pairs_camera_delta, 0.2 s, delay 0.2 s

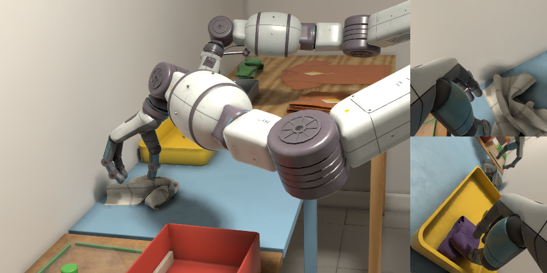R -13 -97 1992, -24 88 40, -28 34 -90, 21, tips 22 37 153, 30 78 155, 6 79 154. L -163 87 1481, 8 94 33, 98 -1 -20, 51, tips 21 -22 153, 30 -94 155, 6 -94 155. Base. Camera 645, -6 -94 -33

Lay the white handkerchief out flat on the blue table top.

R: position x=-3 y=-43 z=-15 rotation rx=-0.1 ry=+0.0 rz=-0.1 grip=+1 thumb thumb_x=+0 thumb_y=+0 thumb_z=+0 index index_x=+0 index_y=+0 index_z=+0 middle middle_x=+0 middle_y=+0 middle_z=+0 | L: position x=-21 y=+8 z=+28 rotation rx=-0.5 ry=-2.1 rz=-0.1 grip=-1 thumb thumb_x=+0 thumb_y=+0 thumb_z=+0 index index_x=+0 index_y=+0 index_z=+0 middle middle_x=+0 middle_y=+0 middle_z=+0 | base forward=+0 left=+0 turn_left=+0.0
